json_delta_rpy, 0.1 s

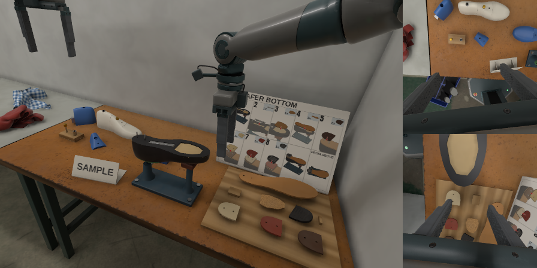R 422 -422 200, -2 -8 -100, 98 -21 0, 76. L 547 179 376, 0 0 -100, 0 -100 0, 128. Base. Camera -114 -413 521, 87 10 -48, 16 -98 9

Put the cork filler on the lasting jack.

{"right": {"position": {"x": -0.8, "y": -17.4, "z": -14.0}, "rotation": {"roll": 0.4, "pitch": -0.1, "yaw": 0.0}}}
